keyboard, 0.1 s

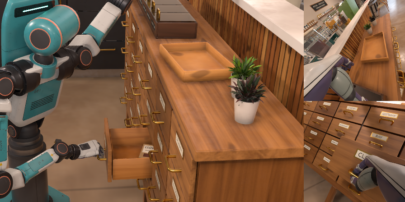R -187 1104 1776, 38 79 49, 78 -56 28, 0, tips 16 49 119, 21 59 122, 5 49 122, -12 47 118, -26 55 107. L 86 393 1930, 0 100 0, -80 0 60, 93, tips 15 10 122, 21 -103 119, 4 -105 123, -13 -106 119, -28 -102 98. Camera 1572, 2 42 91, 100 -4 0

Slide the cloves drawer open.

R> a7 r1 s1
